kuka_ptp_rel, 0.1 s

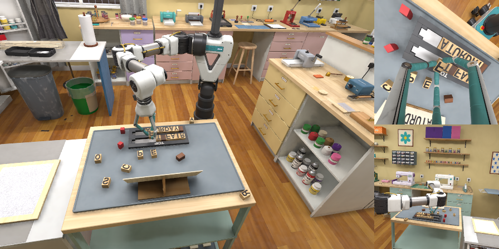R joints 94 47 -83 93 95 -102 -59, 617 -277 62, -13 1 -99, -27 96 4, 26, tips 0 -6 199, 21 13 200, -24 14 199. Torso joints 290. Base. Camera 1327 -64 721, -78 -4 -63, -10 99 6

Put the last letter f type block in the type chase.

PTP_REL {A1 -0.55, A2 0.00, A3 -0.17, A4 0.15, A5 -0.40, A6 0.45, A7 -0.97}
GRIP(11.2)
